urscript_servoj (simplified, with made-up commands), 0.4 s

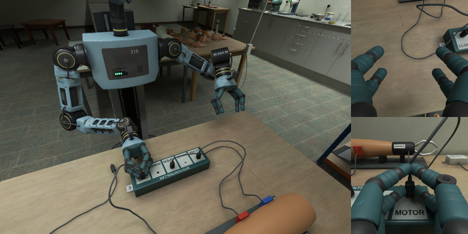R joints 11 15 -43 108 -58 -48 161, 572 -76 880, 100 0 1, 0 -100 0, 0, tips 19 -4 131, 19 6 132, -19 12 130, -19 -12 130. L joints 9 57 10 131 57 -84 112, 494 315 960, 70 -12 -71, -17 -99 1, 72, tips 19 44 131, 19 -44 131, -19 -44 131, -19 44 131. Torso joints 598. Base. Camera 893 -117 1345, -71 34 -62, 41 91 3
right: servoj([0.1835, 0.2683, -0.7485, 1.8884, -1.0178, -0.8444, 2.8051])
right: rq_move(255)
right: set_thumb([0.019, -0.004, 0.131])
right: set_index([0.019, 0.006, 0.132])
right: set_middle([-0.019, 0.012, 0.130])
right: set_ring([-0.019, -0.012, 0.130])
left: servoj([0.1599, 0.9921, 0.1682, 2.2911, 0.9892, -1.4625, 1.9503])
left: rq_move(91)
left: set_thumb([0.019, 0.044, 0.131])
left: set_index([0.019, -0.044, 0.131])
left: set_middle([-0.019, -0.044, 0.131])
left: set_ring([-0.019, 0.044, 0.131])
set_torso([0.598])
set_base([0.000, 0.000, 0.0000])

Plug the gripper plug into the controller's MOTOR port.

right: servoj([0.1513, 0.2361, -0.7155, 1.8605, -1.0544, -0.7982, 2.8108])
right: set_thumb([0.019, 0.031, 0.104])
right: set_index([0.019, -0.040, 0.086])
right: set_middle([-0.019, -0.032, 0.093])
right: set_ring([-0.019, 0.033, 0.092])
left: servoj([0.1723, 0.9942, 0.1542, 2.2837, 0.9878, -1.4617, 1.9514])
left: rq_move(90)
left: set_index([0.019, -0.045, 0.131])
left: set_ring([-0.019, 0.045, 0.131])
set_base([0.000, 0.000, 0.0001])
